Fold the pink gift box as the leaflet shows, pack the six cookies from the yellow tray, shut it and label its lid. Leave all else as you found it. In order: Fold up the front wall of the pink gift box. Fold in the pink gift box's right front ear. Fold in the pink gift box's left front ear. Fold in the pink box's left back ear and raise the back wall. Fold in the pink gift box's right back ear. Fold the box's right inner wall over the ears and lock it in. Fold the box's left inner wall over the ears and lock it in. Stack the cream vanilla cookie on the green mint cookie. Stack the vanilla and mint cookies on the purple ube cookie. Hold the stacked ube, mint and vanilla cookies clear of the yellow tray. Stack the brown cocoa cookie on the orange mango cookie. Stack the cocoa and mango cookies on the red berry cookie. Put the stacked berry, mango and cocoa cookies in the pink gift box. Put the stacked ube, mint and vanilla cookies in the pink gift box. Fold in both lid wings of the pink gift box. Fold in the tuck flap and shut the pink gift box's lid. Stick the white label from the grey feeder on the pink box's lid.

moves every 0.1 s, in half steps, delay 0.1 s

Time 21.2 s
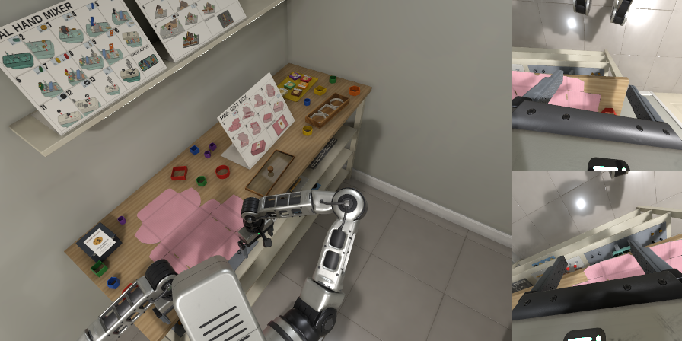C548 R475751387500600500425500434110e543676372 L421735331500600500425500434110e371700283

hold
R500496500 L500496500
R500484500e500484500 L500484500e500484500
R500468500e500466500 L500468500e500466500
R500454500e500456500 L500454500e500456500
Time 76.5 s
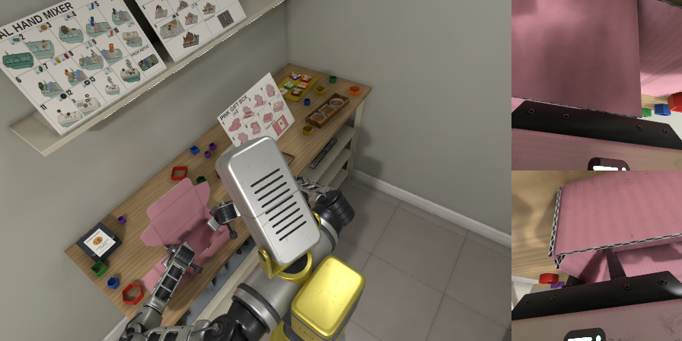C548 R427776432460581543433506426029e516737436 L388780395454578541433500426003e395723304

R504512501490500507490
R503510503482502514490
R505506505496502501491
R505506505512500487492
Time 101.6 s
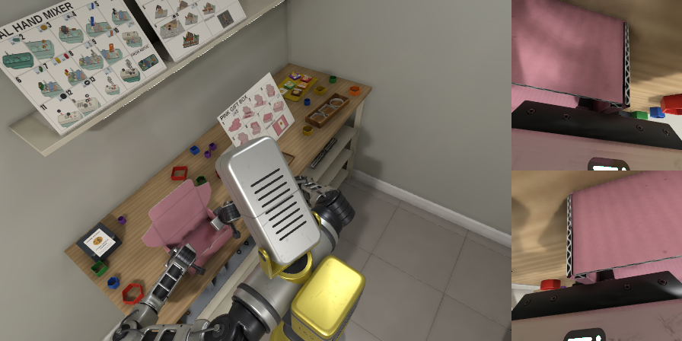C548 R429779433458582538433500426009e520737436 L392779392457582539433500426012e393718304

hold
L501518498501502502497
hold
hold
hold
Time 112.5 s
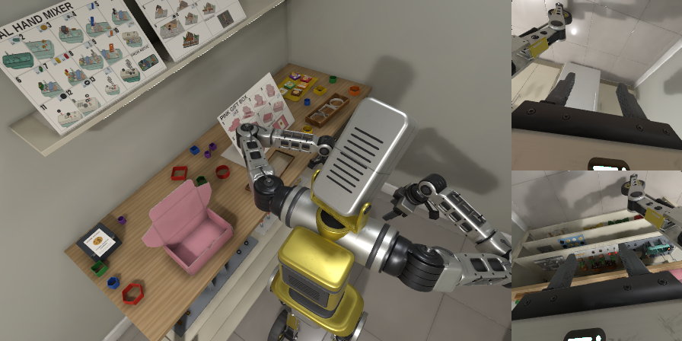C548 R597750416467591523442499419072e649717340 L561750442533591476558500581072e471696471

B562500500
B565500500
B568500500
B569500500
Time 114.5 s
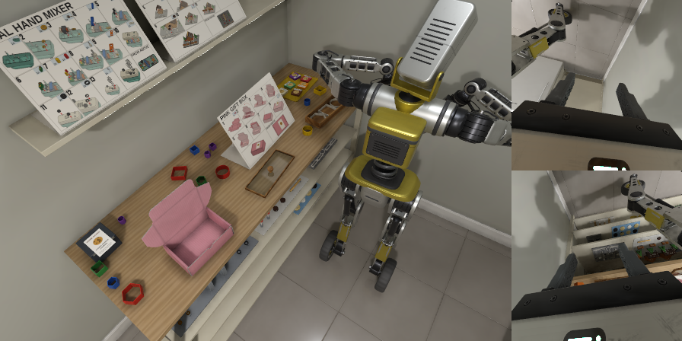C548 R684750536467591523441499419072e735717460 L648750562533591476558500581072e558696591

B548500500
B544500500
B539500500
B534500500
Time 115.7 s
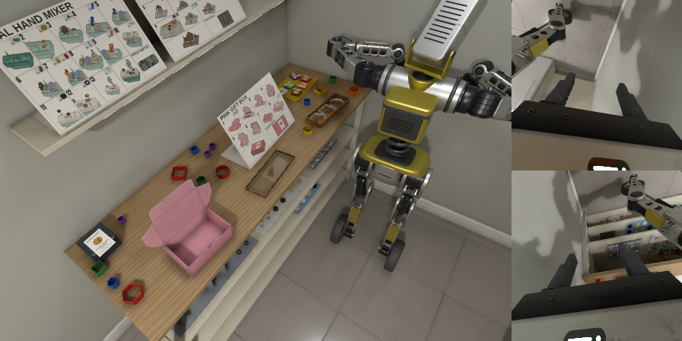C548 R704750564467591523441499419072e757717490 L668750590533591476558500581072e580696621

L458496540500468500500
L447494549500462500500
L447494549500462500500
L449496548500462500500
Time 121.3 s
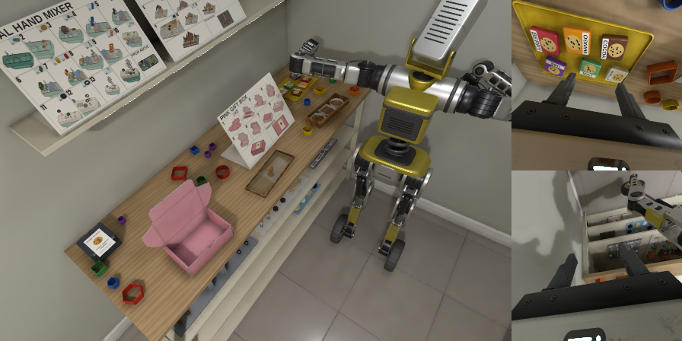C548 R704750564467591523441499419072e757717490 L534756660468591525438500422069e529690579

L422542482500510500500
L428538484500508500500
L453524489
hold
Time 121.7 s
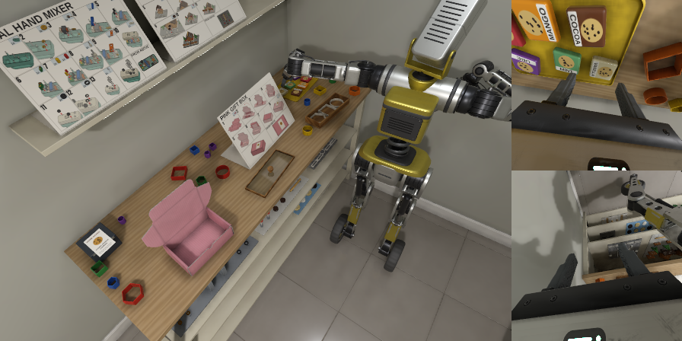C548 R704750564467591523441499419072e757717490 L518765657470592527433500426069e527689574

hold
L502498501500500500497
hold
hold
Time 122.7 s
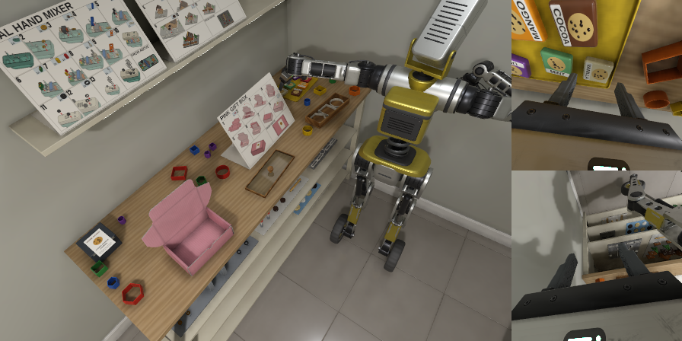C548 R704750564467591523441499419072e757717490 L516771656471592527432500427066e528689575

L500534500
L499510498
hold
L500500500
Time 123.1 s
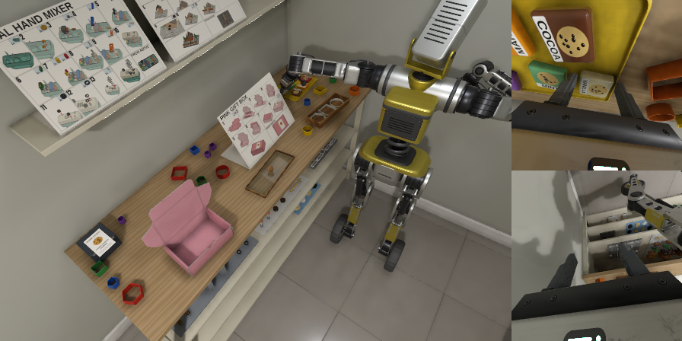C548 R704750564467591523441499419072e757717490 L516778656470591528432500426066e529690579

hold
L502500501500500500494
hold
L500500500
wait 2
L500500500500500500494
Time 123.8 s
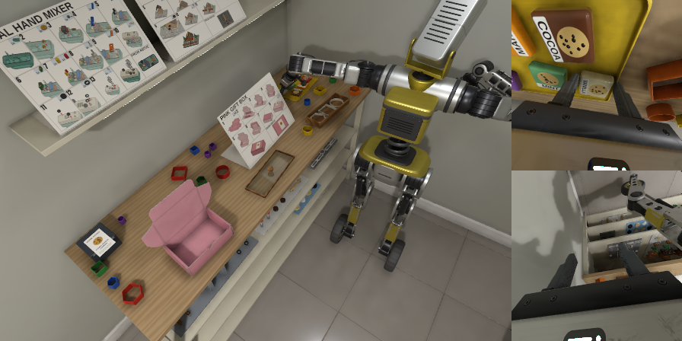C548 R704750564467591523441499419072e757717490 L516778656471591528432500427060e529690579

hold
L500500500500500500494
hold
hold
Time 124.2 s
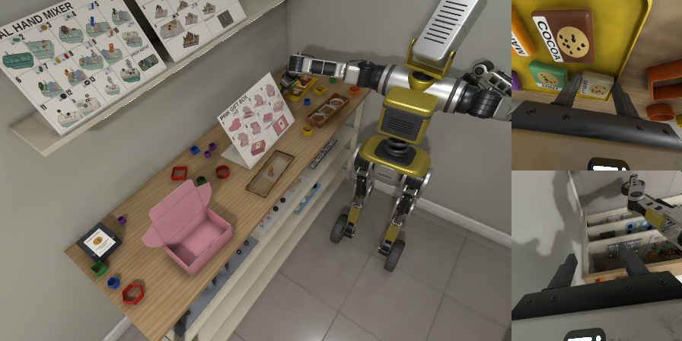C548 R704750564467591523441499419072e757717490 L516778656471592528432500427055e529690579

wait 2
L501466502
L508434508
L525430528500502500500
L544446552500506500500
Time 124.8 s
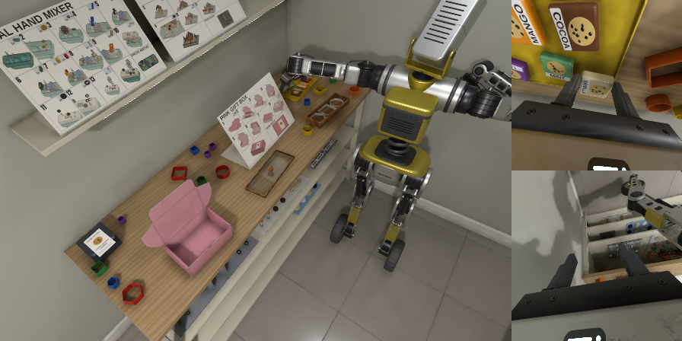C548 R704750564467591523441499419072e757717490 L517769658471592528432501427055e528689577

L555462569500506500500
L558472568500506500500
L538484544
hold
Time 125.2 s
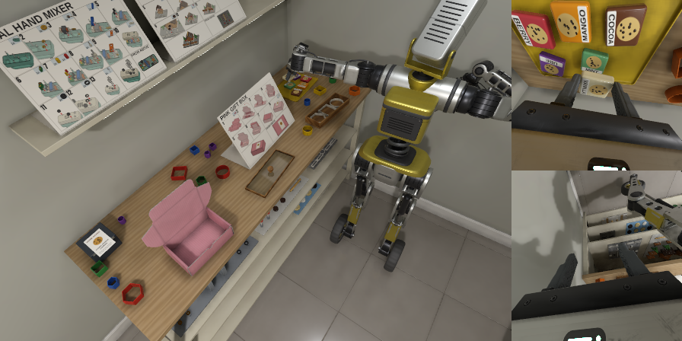C548 R704750564467591523441499419072e757717490 L528762671472592529429500430055e532691585

L500498500
hold
L500504500
L498522499
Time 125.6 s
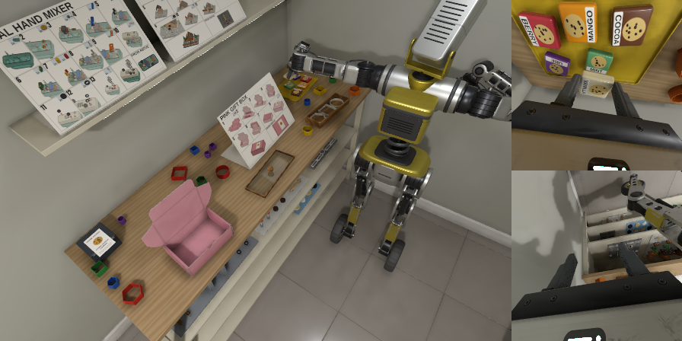C548 R704750564467591523441499419072e757717490 L529761672472592529429501430055e533691587

L498540499
L500548500
L500546500
L500534500
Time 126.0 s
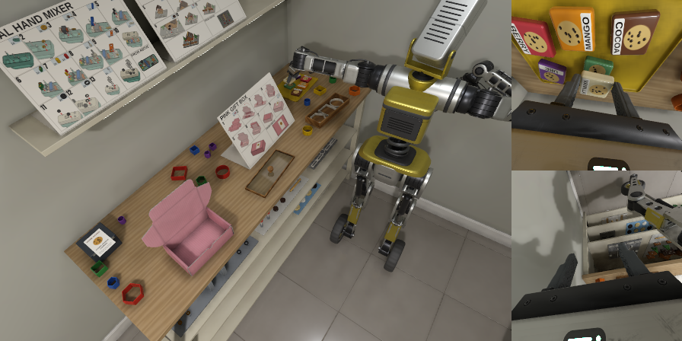C548 R704750564467591523441499419072e757717490 L529770672472592529429500430055e535691589

L500522500
hold
L500502500500500500514
L500500500500500500513
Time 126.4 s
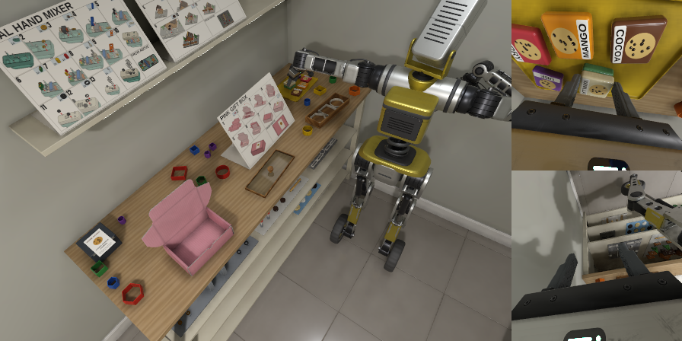C548 R704750564467591523441499419072e757717490 L529774672472592529429500430055e536692591

hold
hold
L500502500
L500516500
L500530500
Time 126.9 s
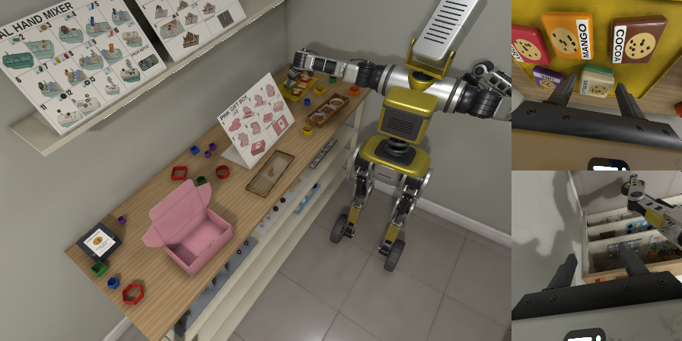C548 R704750564467591523441499419072e757717490 L529774672472592529429500430068e536692591

L500530500
L500520500
L501508498
hold
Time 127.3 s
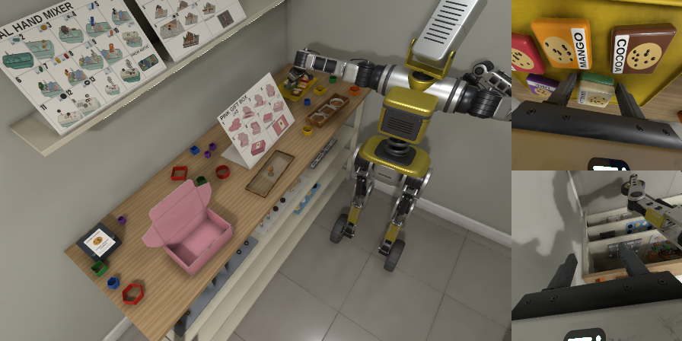C548 R704750564467591523441499419072e757717490 L528779672472592529429500430068e537693593

L500500500
hold
L500500500500500500494
hold
L500500500500500500494
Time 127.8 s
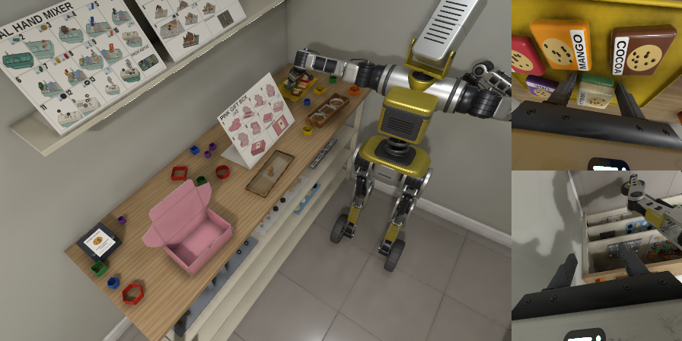C548 R704750564467591523441499419072e757717490 L529780672472592529429500430062e538693593

hold
L500500500500500500494
hold
hold
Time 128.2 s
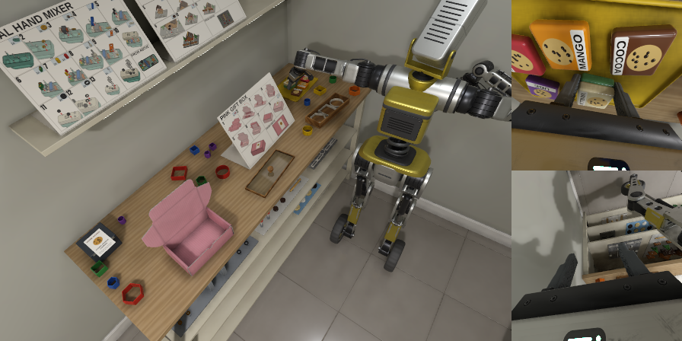C548 R704750564467591523441499419072e757717490 L529780671472592529429500430056e537693593

hold
L500470500
L503440505
L509430521500504500500
L519440543500508500500
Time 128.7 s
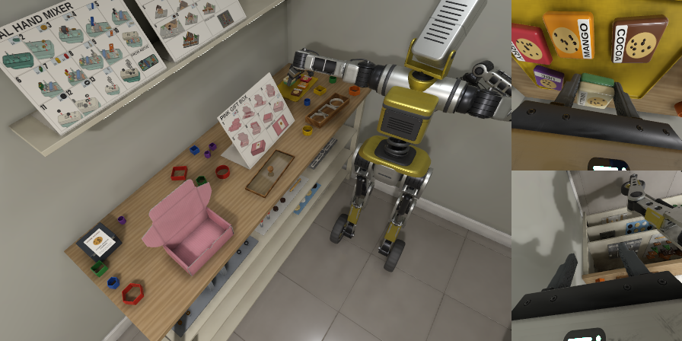C548 R704750564467591523441499419072e757717490 L529772672472592529429501430056e536692591

L527458566500512500500
L532474579499516502500
L535480584501516502500
L534482578502514501500e562508561
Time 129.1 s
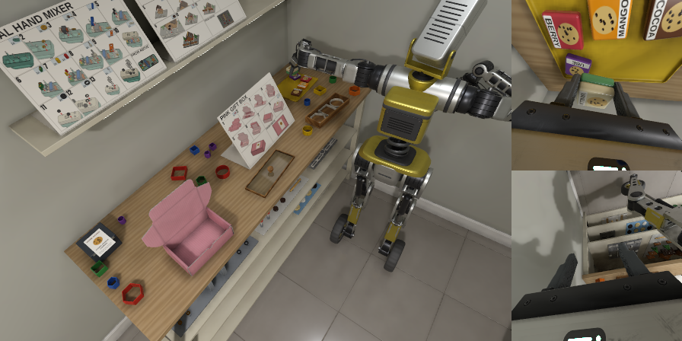C548 R704750564467591523441499419072e757717490 L535763687475592531422500437056e542694598

L522488548502510501500e541500538
L507492519
hold
hold
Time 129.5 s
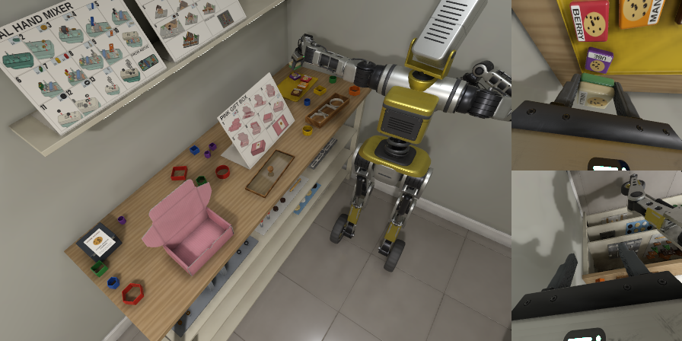C548 R704750564467591523441499419072e757717490 L539761695476591533419500442056e550695607

hold
hold
hold
L500524500
L500548500
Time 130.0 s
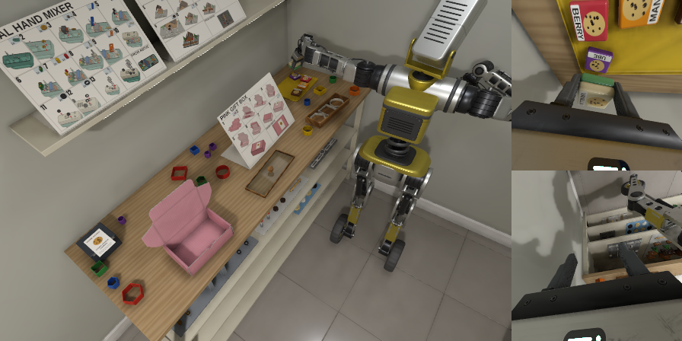C548 R704750564467591523441499419072e757717490 L538762695477591533419500442056e550695606

L501558502
L501552502
L500538500
L500522500
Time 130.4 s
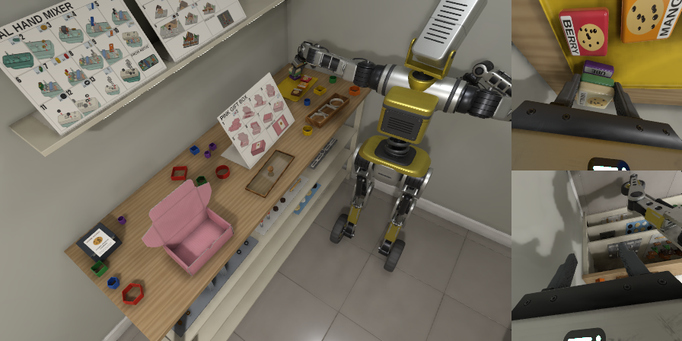C548 R704750564467591523441499419072e757717490 L538773695476591533419500442056e554698609

L500510500
L502502501500500500514
L500500500500500500512
L500500500
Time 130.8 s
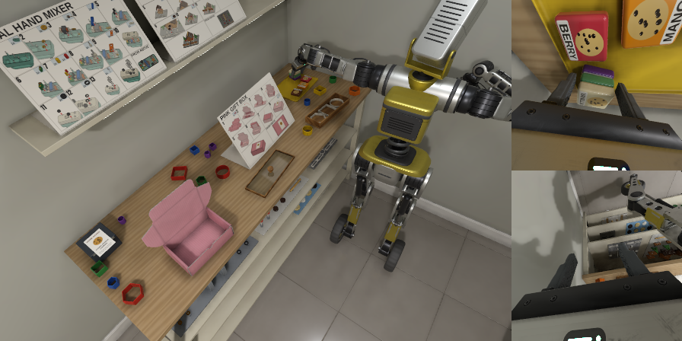C548 R704750564467591523441499419072e757717490 L539775695476591533419500442070e555700609

hold
L500502500
L500510500
L500520500
L500522500
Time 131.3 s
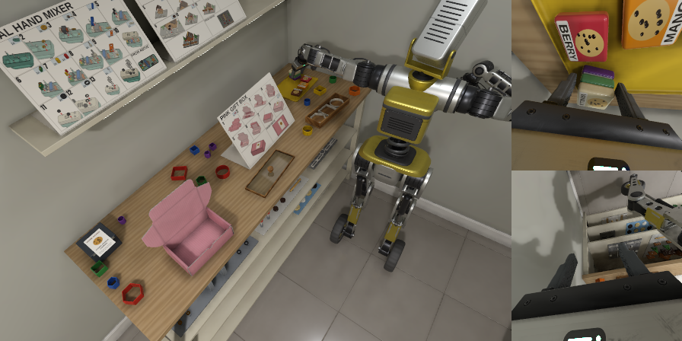C548 R704750564467591523441499419072e757717490 L539776695477591533419500442068e555700610

L500518500
hold
L500502500
hold
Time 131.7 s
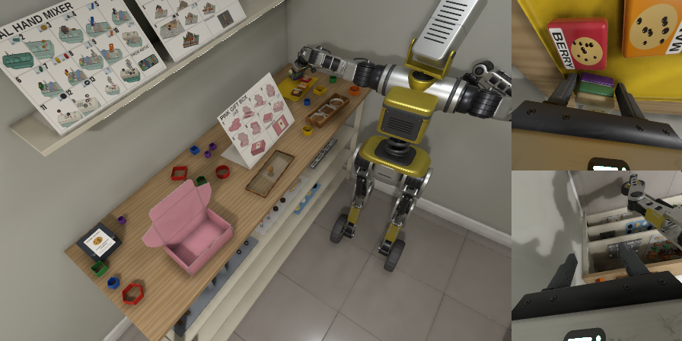C548 R704750564467591523441499419072e757717490 L538780695476591533419500442068e557702610

L500500500500500500494
hold
L500500500500500500494
hold
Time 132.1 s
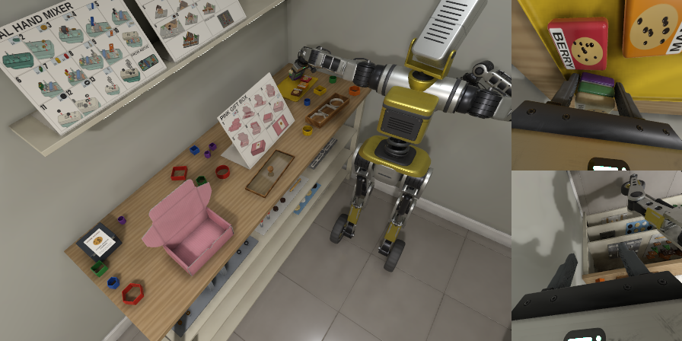C548 R704750564467591523441499419072e757717490 L539780695477591533419500442062e557702610

L500500500500500500494
hold
hold
hold
L500462500
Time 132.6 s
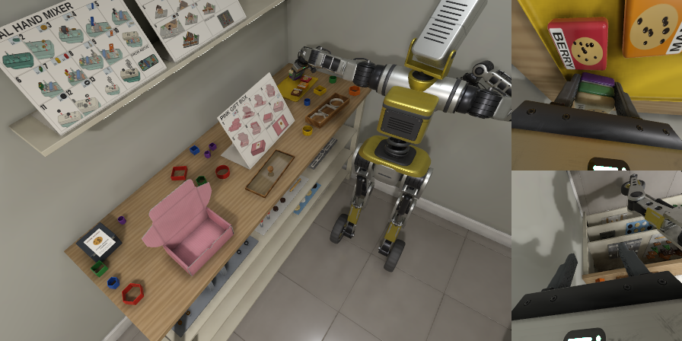C548 R704750564467591523441499419072e757717490 L539780695476591533419500442056e557702610

L503424497500502500500
L514406485500508500500
L531414471500514500500
L550434454500524500500
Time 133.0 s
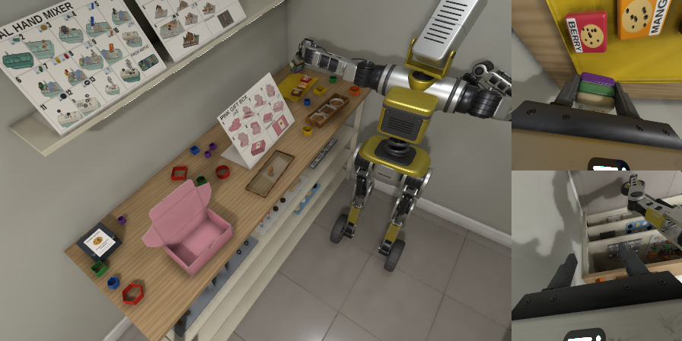C548 R704750564467591523441499419072e757717490 L541765693478591534416500445056e550696606

L570454436500534500500
L581468427500538500500
L583472426498538499500
L583476428498540499500e467500455
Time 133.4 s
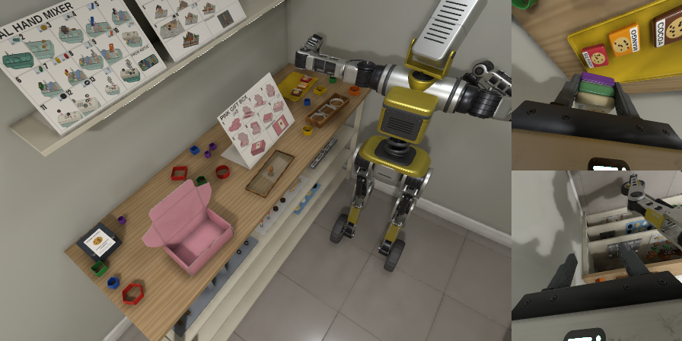C548 R704750564467591523441499419072e757717490 L555755680486591539406500467056e538692594

Re499504502 L580478429498540499500e474506459
L577482432498540499500
L577484439498540499500
L575490440498540499500
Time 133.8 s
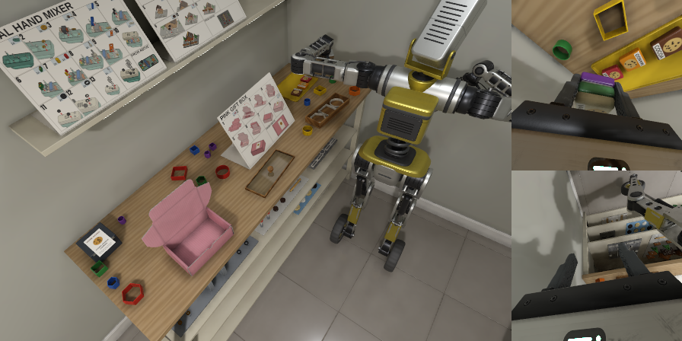C548 R704750564467591523441499419072e757717490 L572750665498591541400500495056e532692585

L574490444501540498500
L571492445501540498500
L569492447498540499500
L568494450498538499500
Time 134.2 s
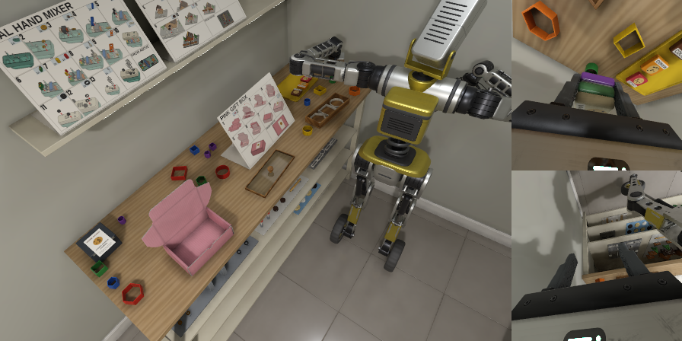C548 R704750564467591523441499419072e757717490 L588748653510591540403500524056e530691582

L567496452500538500500
L565498454500540500500e504506509
L565498454500540500500
L564500456500540500500
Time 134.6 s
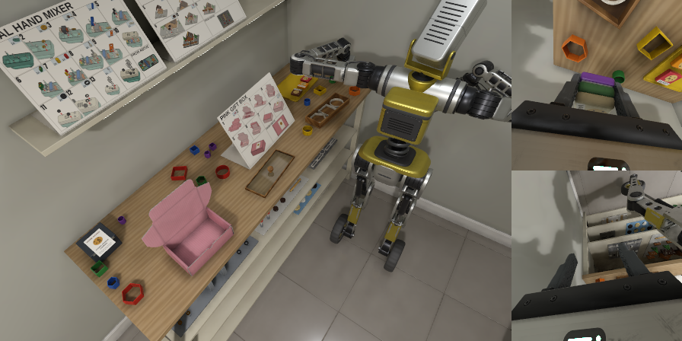C548 R704750564467591523441499419072e757718490 L602747643521591535414500551056e531692583

L564500456500538500500
L564500456500538500500
L562500455500538500500
L563500453500540500500
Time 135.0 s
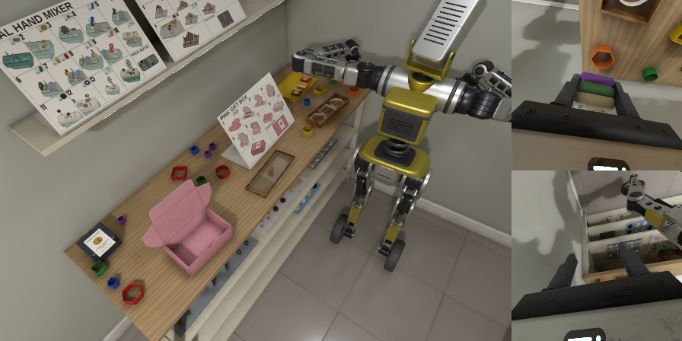C548 R704750564467591523441499419072e757718491 L616747634530591528432499574056e533692587

L563502453499540498500
L563502451499538498500
L562502451500538500500e532498540
L562502451500540500500e538498544
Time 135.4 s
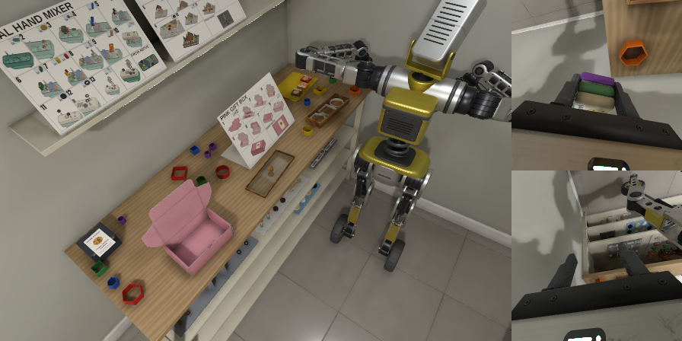C548 R704750564467591523441499419072e757718491 L629748624537591518456500590056e538693594

L562502451500540500500e541498545
L562504449500538500500e545500546
L563502447501538498500e552500546
L561504446501538498500e556500545
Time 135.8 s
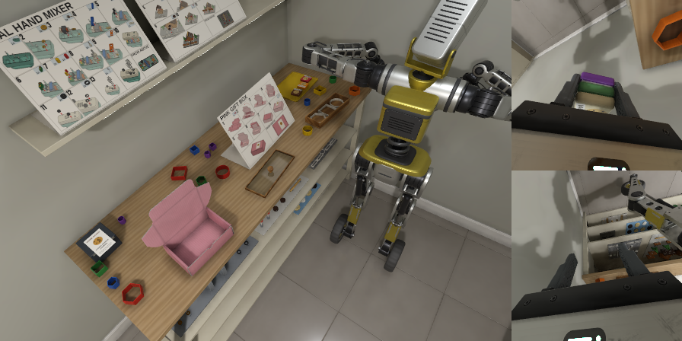C548 R704750564467591523441499419072e757717490 L643749613540591506484500599056e547692604

L561504446500538500500
L561504446500540500500
R498500501 L561504444500540500500
R490506507 L561504444500538500500
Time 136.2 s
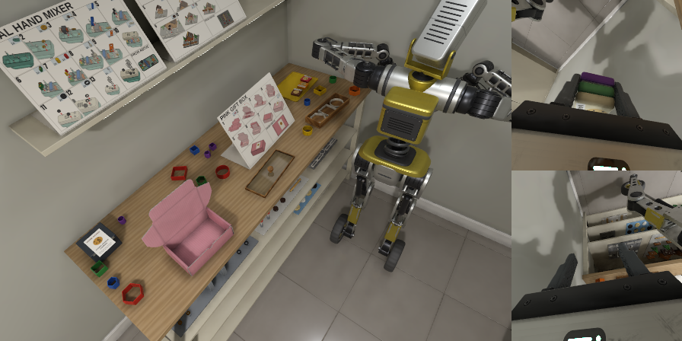C548 R704750564467591523441499419072e757717490 L656750601540591495514500599056e561692614

R482510514 L564504443498538499500
R477512514 L568506442499538498500
R472512517 L575506440501538498500e604504523
R458508530502500499500 L582506436500538500500e615498518
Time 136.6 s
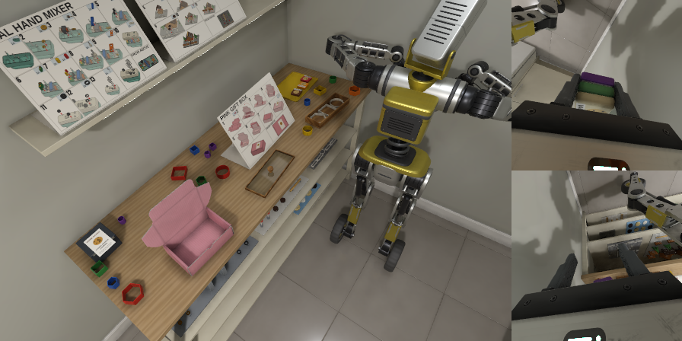C548 R700752567467591523441499419072e756719494 L670751589537591483541500591056e579694621

R445504541 L581508440500534500500
R450502536500500500500 L552506463501520498500
R466498524 L518500486501508498500
R482498512
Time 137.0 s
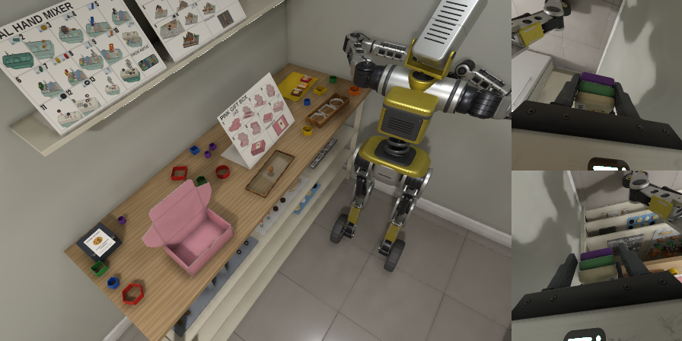C548 R690753574467591524441500419072e752722505 L684752579533591477559500581056e601695623

hold
hold
R501500498500500500494
hold
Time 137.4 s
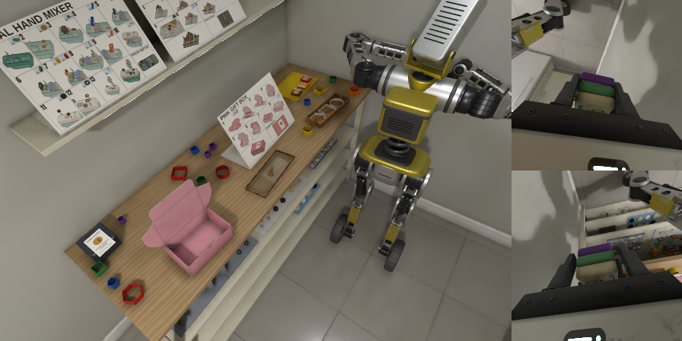C548 R689752575467591524441500419072e751722508 L684752579533591477559499581056e601695623

R500500500500500500494
hold
R500500500500500500494
hold
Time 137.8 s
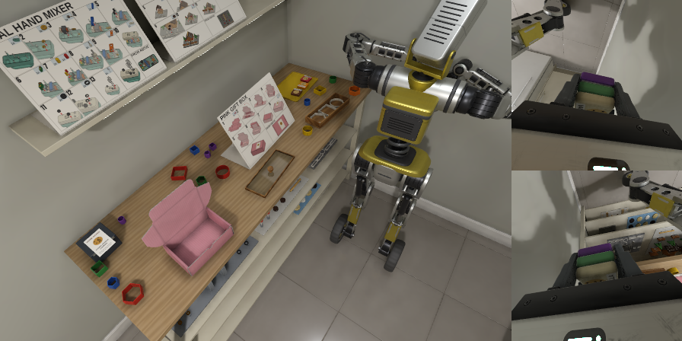C548 R689752575467591524441500419056e751722508 L683752579533591476559500581056e601695623

R499500498500498500494
hold
hold
R498500499500500500500
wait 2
L500498500500498500492
R499500498500498500492 L500500500500498500514
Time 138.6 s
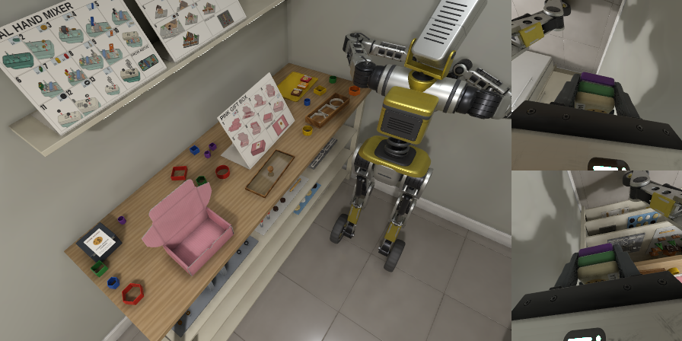C548 R689752575467591524441500419056e751722508 L683752579533591476559500581056e601695623

R499500498500500500500
R500500500 L500500500
L500500500
L495500505
